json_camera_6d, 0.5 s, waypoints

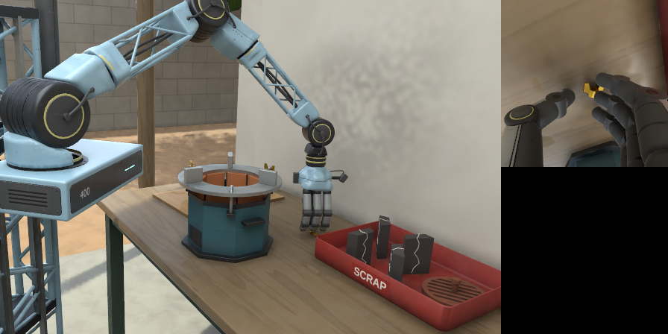R 186 166 1513, -4 98 22, 12 22 -97, 28, tips 0 -27 176, 30 24 178, 0 25 178, -30 24 178. Base. Camera 576, 5 -96 -26
{"arm": {"position": [0.186, 0.166, 1.513], "rotation": [0.992, 0.015, 0.128, 0.122, 0.221, -0.968], "gripper": 0.028, "thumb": [0.000, -0.027, 0.176], "index": [0.030, 0.024, 0.178], "middle": [0.000, 0.025, 0.178], "ring": [-0.030, 0.024, 0.178]}, "base": [0.000, 0.000, 0.000]}

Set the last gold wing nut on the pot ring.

{"arm": {"position": [0.187, 0.152, 1.510], "rotation": [0.991, 0.017, 0.131, 0.124, 0.227, -0.966], "gripper": 0.028, "thumb": [0.000, -0.027, 0.176], "index": [0.030, 0.025, 0.178], "middle": [0.000, 0.025, 0.178], "ring": [-0.030, 0.024, 0.178]}, "base": [0.000, 0.000, 0.001]}
